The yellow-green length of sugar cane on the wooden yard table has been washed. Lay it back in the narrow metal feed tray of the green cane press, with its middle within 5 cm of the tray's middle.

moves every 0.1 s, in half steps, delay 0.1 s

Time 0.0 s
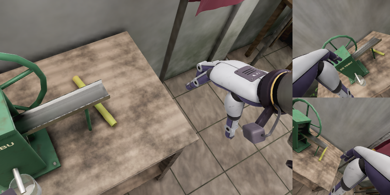C560 R543613305500600501452499588106t516488636i528615637m506616638r482616634 L440622269500600501548501412106t517512636i528385637m505384638r482384634

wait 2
Rr501490502
Rr504459498
Rr506431479
Rr505432459
Rr503459464
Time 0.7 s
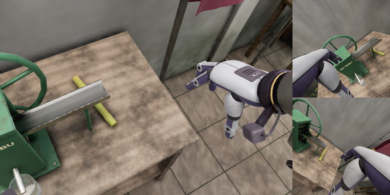C560 R543613305500600501452499588106t516488636i528615637m505616638r486575632 L440622269500600501548501412106t517512636i528385637m506384638r482384634

Rr501483474
Rr500494487
hold
R499508506500500504500t500506501i499494501m500494500
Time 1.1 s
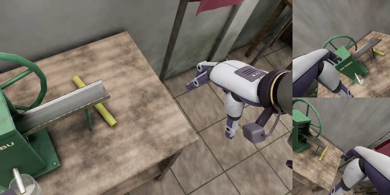C560 R543613305500600501452499588106t516488636i528615637m505616638r489532592 L440622269500600501548501412106t517512636i528385637m505384638r482384634

R498520516497500510500t500511501i499489501m500488500
R497536528492502517500t500512501i499488500m500488500
R496550538492502523500t500512500i499490499m500488500
R493564546491504529500t500511500i499490500m500488500
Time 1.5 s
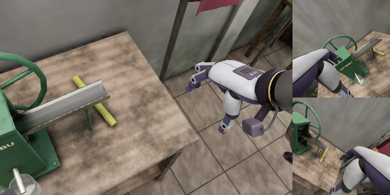C560 R542617308492600498453498588091t517498637i527604638m506605638r489531589 L440622269500600501548501412106t516512636i528385637m505384638r482384634

R491576549491506533500t500503500i500499500m500498500r500500499
R489584551493508533500t500514500i499492500m500493499r500499496
R487588551494510536500t500504500i500496500m500496500r500499500
R481592546497514534500r500500501
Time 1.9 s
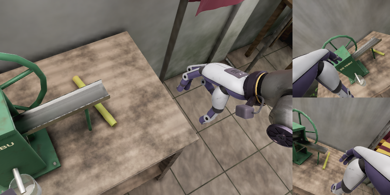C560 R539633318470595492457494590073t517508637i527597638m506597638r489531587 L440622269500600501548501412106t517512636i528385637m505384638r482384634

R478592542499518532500t500506500i500496500m500495500r500500501
R470592537501520530500t500498500i500499500m500499500r500501501
R468594537501524526500t500498500m500501500
R464594535502528522500
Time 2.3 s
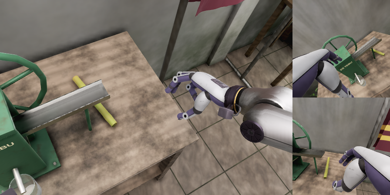C560 R533652328447585496470486594060t517515637i526591638m505591638r489530588 L440622269500600501548501412106t517512636i528385637m506384638r482384634

R463590532502532518500i500501500
R459582524503534514500
R454576521501536510500
R450568519501536508500
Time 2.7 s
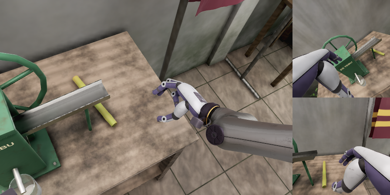C560 R525671335436576510494483598065t517511637i526592638m506593638r489531589 L440622269500600501548501412106t517512636i528385637m505384638r482384634

R450562517499536506500
R450558513500536502500
R451556509500536500500
R449554507498536500500
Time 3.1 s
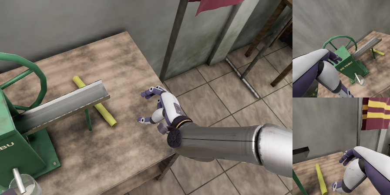C560 R514685340437573527522483596065t517511637i526592638m505593638r489531589 L440622269500600501548501412106t517512636i528385637m505384638r482384634

R447552505498538500500
R449550505498538500500
R449550503498536500500
R451546503498534500500
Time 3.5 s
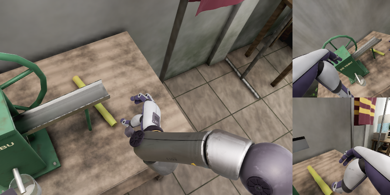C560 R503696342447573542547484587065t517511637i526592638m505593638r489531589 L440622269500600501548501412106t517512636i528385637m506384638r482384634

R452544501498534500500
R458540500498532500500
R466534501498526500500
R474524501500520500500
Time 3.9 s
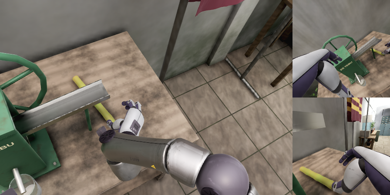C560 R494706343459574553568485572065t517511637i526592638m506593638r489531589 L440622269500600501548501412106t517512636i528385637m506384638r482384634

R484516500500512500500
R490510499500506500500
R496504502
hold
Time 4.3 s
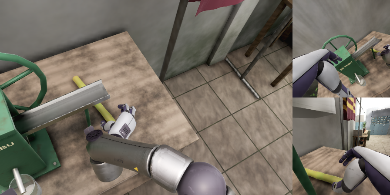C560 R490710343465575557575486565065t517511637i526592638m506593638r489531589 L440622269500600501548501412106t517512636i528385637m505384638r482384634

hold
R498500502m500499500
R491510509t500506500i499494500m500494500
R482522520t500511500i499489500m500488500
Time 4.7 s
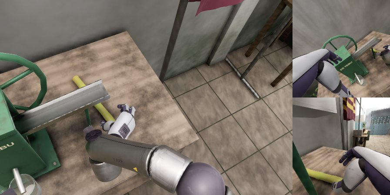C560 R490710343465575557575486565065t517511637i526592638m505593638r489531589 L440622269500600501548501412106t517512636i528385637m506384638r482384634

R473530527t500511500i499488500m500488500
R469536531t500511500i499488500m500488500
R473538527500500500500t500510500i499487500m500488500
R480536522t500510500i499487500m500488500
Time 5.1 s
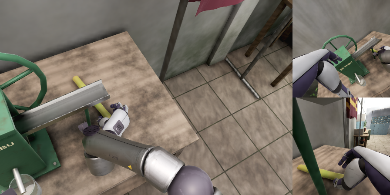C560 R485716349465575557575486565041t517522637i525579638m505579638r489531589 L440622269500600501548501412106t517512636i528385637m506384638r482384634

R486528517t500511500i499489500m500488500
R493520509t500511500m500499500
R496512504t500505498i500497498m500498498r500499499
Rt501516494i499492496m500491495r500498495
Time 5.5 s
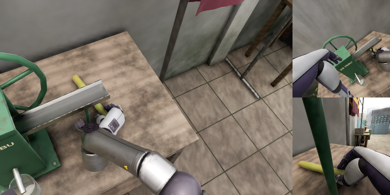C560 R481721352465575557575486564019t517532638i524566639m505569639r489531589 L440622269500600501548501412106t517512636i528385637m505384638r482384634

Rt501525490i499485494m500484493
Rt502527489i499485494m500484492r500499495
R502506500t501527489i499484494m500483492r500499495
Rr500499495
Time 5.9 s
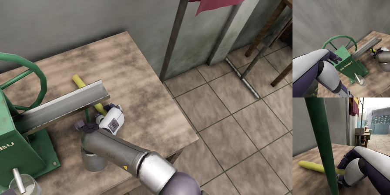C560 R481722353465574557575486564016t518534636i524566637m506569637r489529584 L440622269500600501548501412106t517512636i528385637m506384638r482384634

Rr500499495
Rm500484493r500499495
Ri499485495r500499495
Rr500499495
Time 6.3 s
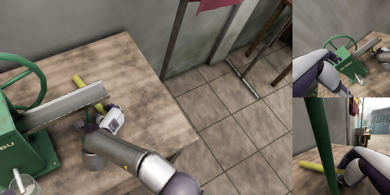C560 R481722353465574557575486565016t518534636i524565637m506568637r489528577 L440622269500600501548501412106t517512636i528385637m505384638r482384634

Rt501527490r500500495
R504500498500498500500
R510492499504492498500
R518478498506486499500
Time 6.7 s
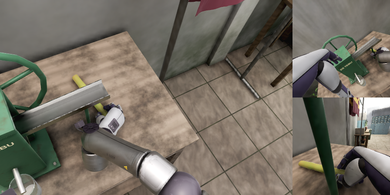C560 R481721353465574557575485565016t518534636i524565638m506568638r489528571 L440622269500600501548501412106t517512636i528385637m506384638r482384634

R524462498508482499500t500521493i499489496m500487494r500500499
R532446499510476499500t500522493
R538434502512472499500t500525491i499487495m500485493
R543418508510468501500t501528489i499486494m500484492
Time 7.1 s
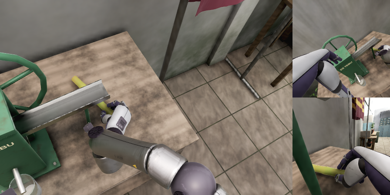C560 R486714352458571556565480573016t517533636i524565637m505568638r489528570 L440622269501600501548501412106t517512636i528385637m506384638r482384634

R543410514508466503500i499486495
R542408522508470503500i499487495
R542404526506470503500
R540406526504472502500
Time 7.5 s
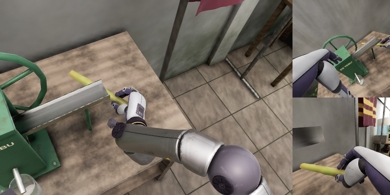C560 R495695355445567549546475585016t517533636i524564637m506567637r489528570 L440622269501600501548501412106t517512636i528385637m506384638r482384634

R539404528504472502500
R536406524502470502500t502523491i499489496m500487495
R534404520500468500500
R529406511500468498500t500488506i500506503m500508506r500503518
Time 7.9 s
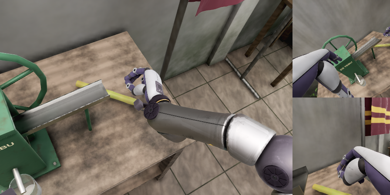C560 R503675360434565538526473593000t517549631i523558635m505556632r489528570 L440622269501600501548501412106t517512636i528385637m505384638r482384634

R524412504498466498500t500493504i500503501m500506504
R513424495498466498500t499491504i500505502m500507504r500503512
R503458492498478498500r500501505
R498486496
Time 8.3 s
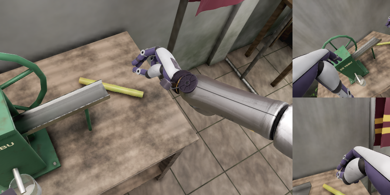C560 R508656360428567520502474596004t517542636i523562637m505562637r489530586 L440622269501600501548501412106t517512636i528385637m505384638r482384634

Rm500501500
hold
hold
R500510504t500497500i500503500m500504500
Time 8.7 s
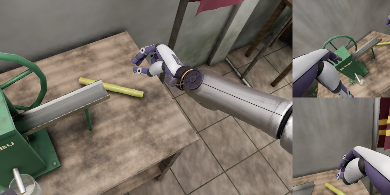C560 R508654359428567517499474597008t516539637i524564638m505563638r489530588 L440622269500600501548501412106t517512636i528385637m506384638r482384634

R497520508500502498500t500491500i501509500m500509500
R495532512500504498500t500486500i501514500m500514500
R493540513498506498500t500483500i501516500m500517500
R492550519498508498500t500482500i502517500m500518500
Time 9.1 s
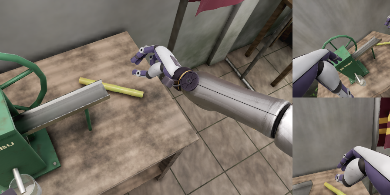C560 R507658361429568518500474597024t516532637i524572638m506572638r489530588 L440622269500600501548501412106t517512636i528385637m506384638r482384634

R492558521500508496500t500484500i501515500m500515500
R492566523500508496500
R492564523500510498500
R490568523498510498500
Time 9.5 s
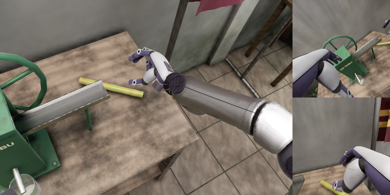C560 R505671365432570522505475597063t516512637i526591638m505591638r489530588 L440622269500600501548501412106t517512636i528385637m506384638r482384634

R490568523498510496500
R492566523500510496500
R492568521500508496500
R492568519500508498500
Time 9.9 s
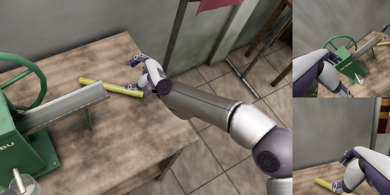C560 R504685371435571526511475596066t516510637i526592638m506592638r489530588 L440622269500600501548501412106t517512636i528385637m505384638r482384634

R494562519502508498500
R494556518502508498500
R495548514500508498500
R495540510500506498500
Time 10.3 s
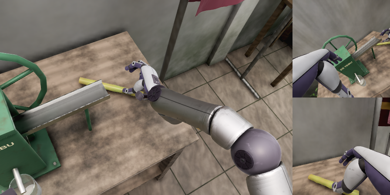C560 R502699375438572530516475595066t516510637i526592638m505592638r489530588 L440622269500600501548501412106t517512636i528385637m505384638r482384634

R497532510
R499522508500502500500
R500516504500502500500
R498506502
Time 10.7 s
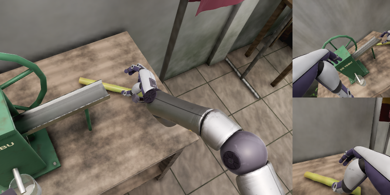C560 R502706377439573531519475595066t516510637i526592638m505592638r489530588 L440622269500600501548501412106t517512636i528385637m505384638r482384634

R498502500
hold
hold
R496514502t500504500i500499500m500497500
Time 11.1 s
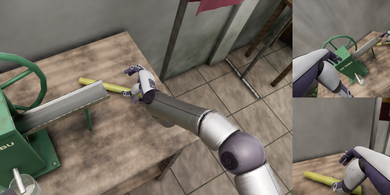C560 R501707377439573532519474595066t516510637i526592638m506592638r489530588 L440622269500600501548501412106t517512636i528385637m506384638r482384634

R490530503t500510500i499493500m500492500
R484544502t500513500i499490500m500488500
R483544504t500511500i499489500m500488500
R486544503t500510500i499488499m500488500
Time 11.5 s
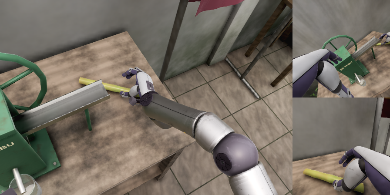C560 R499712378439573532519475595051t516518637i526587638m506585638r489530588 L440622269500600501548501412106t517512636i528385637m505384638r482384634

R490538503t500509500i499486499m500488500
R492530501t500510500i499487500m500488500
R494520501t500510500i499489500m500495500
Rt500504500i500495500m500501500
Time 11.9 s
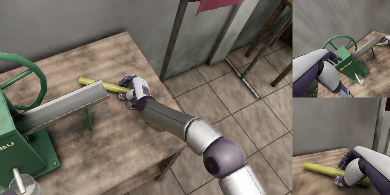C560 R497721378439573532519475595024t516530637i524570638m505570638r489530588 L440622269500600501548501412106t517512636i528385637m505384638r482384634

Rt500504498i500498499m500495498r500500499
R500506498t501515495i499493497m500488495r500499496
Rt502526490i499487495m500482492r500498495
Rt502529489i499486495m500482492r500499495
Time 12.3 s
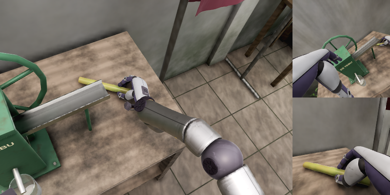C560 R497721379439573532519474595018t517533637i524566638m506570638r489530587 L440622269500600501548501412106t517512636i528385637m505384638r482384634

Ri499486495m500481492r500499495
Rr500499495
Rm500481491r500499495
Rr500499495
